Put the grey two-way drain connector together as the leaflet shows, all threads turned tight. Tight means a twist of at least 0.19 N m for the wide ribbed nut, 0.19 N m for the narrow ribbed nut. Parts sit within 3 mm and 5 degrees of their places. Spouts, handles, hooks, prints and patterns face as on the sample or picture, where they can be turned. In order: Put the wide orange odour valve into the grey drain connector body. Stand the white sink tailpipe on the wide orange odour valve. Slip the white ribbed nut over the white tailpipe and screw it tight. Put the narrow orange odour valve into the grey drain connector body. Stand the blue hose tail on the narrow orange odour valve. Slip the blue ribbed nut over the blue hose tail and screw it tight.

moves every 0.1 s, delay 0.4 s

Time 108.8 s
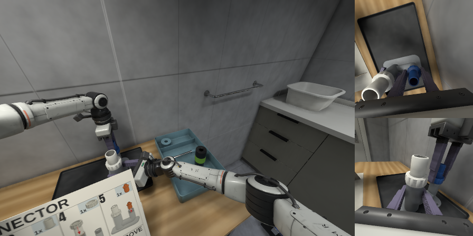C532 R431624339406531517518500598051e554580288 L425616360500600500478500597045e402535290

L500500500500551500500
L500500500500551500500
L500500500500551500500e500499500
L500500500500551499500
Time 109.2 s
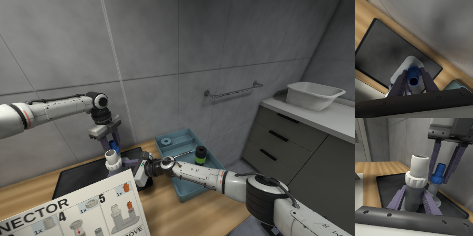C532 R431624339406531517518500598051e554580288 L425616360500600500551500586045e402536290

L500500500500552500500
L500500500500552500500
L500500500500551500500e499501499
L500500500500551500500
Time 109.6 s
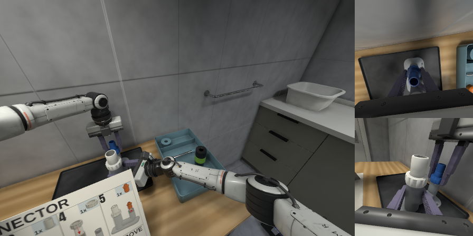C532 R431624339406531517518500598051e553581288 L425617360500600500597500525045e401537290

L500500500499551500500
L500500500500551500500e499501499
L500500500500551500500
L500500500499551500500
